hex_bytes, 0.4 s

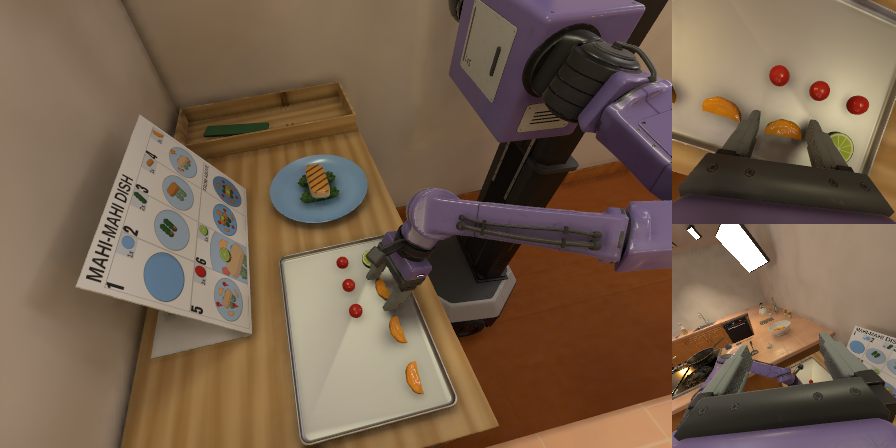R 74 39 633, -12 7 -99, -99 10 13, 94. L 55 572 303, -36 92 -14, -37 0 93, 64. Camera 593, -5 77 64, 100 7 0

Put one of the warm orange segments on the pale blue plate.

80080080080080080000080080080080080080081A
